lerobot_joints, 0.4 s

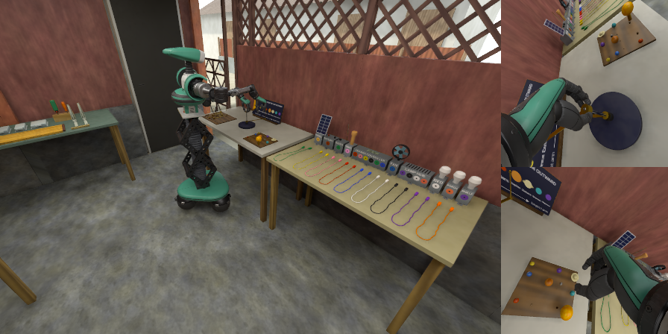R joints 96 77 -98 113 -114 57 -138, 500 -316 1072, 0 0 -100, 100 2 0, 20, tips 15 22 125, 15 72 125, 6 43 74, -10 40 66, -22 39 60. L joints 31 15 -25 92 43 -78 -31, 523 60 959, 7 1 -100, -52 85 -2, 15, tips 15 -32 124, 24 -60 125, 6 -63 125, -10 -43 56, -22 -42 50. Torso joints 360. Base. Camera -320 -1976 1659, 34 78 -53, 92 -40 -1
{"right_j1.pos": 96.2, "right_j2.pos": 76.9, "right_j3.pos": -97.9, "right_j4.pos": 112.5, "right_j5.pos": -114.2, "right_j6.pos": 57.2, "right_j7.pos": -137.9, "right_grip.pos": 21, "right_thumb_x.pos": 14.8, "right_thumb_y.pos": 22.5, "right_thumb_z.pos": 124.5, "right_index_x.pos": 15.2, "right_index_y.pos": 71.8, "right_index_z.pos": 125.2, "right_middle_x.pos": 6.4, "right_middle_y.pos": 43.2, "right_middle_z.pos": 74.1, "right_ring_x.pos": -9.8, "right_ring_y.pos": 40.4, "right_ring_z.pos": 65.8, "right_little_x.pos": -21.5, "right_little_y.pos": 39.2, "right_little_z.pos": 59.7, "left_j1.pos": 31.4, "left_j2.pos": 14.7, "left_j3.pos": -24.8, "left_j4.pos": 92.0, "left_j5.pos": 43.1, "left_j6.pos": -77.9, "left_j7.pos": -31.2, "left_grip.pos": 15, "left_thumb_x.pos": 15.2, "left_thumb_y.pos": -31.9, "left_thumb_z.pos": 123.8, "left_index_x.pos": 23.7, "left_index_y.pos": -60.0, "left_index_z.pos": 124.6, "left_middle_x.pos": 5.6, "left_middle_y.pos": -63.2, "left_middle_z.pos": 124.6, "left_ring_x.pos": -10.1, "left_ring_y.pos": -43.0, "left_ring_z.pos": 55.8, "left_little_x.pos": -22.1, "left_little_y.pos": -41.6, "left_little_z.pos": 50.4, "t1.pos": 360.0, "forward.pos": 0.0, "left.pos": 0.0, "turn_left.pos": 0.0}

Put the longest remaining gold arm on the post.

{"right_j1.pos": 96.2, "right_j2.pos": 76.8, "right_j3.pos": -97.9, "right_j4.pos": 112.4, "right_j5.pos": -114.2, "right_j6.pos": 57.2, "right_j7.pos": -137.8, "right_grip.pos": 21, "right_thumb_x.pos": 15.0, "right_thumb_y.pos": 23.0, "right_thumb_z.pos": 124.5, "right_index_x.pos": 15.1, "right_index_y.pos": 72.2, "right_index_z.pos": 125.5, "right_middle_x.pos": 6.3, "right_middle_y.pos": 43.3, "right_middle_z.pos": 74.6, "right_ring_x.pos": -9.9, "right_ring_y.pos": 40.6, "right_ring_z.pos": 65.5, "right_little_x.pos": -21.0, "right_little_y.pos": 39.2, "right_little_z.pos": 59.2, "left_j1.pos": 36.4, "left_j2.pos": 12.5, "left_j3.pos": -22.9, "left_j4.pos": 75.1, "left_j5.pos": 55.0, "left_j6.pos": -80.3, "left_j7.pos": -34.3, "left_grip.pos": 0, "left_thumb_x.pos": 15.1, "left_thumb_y.pos": -43.7, "left_thumb_z.pos": 119.9, "left_index_x.pos": 22.6, "left_index_y.pos": -57.2, "left_index_z.pos": 123.6, "left_middle_x.pos": 6.0, "left_middle_y.pos": -53.8, "left_middle_z.pos": 120.6, "left_ring_x.pos": -10.4, "left_ring_y.pos": -42.3, "left_ring_z.pos": 56.0, "left_little_x.pos": -21.6, "left_little_y.pos": -41.6, "left_little_z.pos": 50.8, "t1.pos": 360.4, "forward.pos": 0.1, "left.pos": 0.1, "turn_left.pos": 0.0}
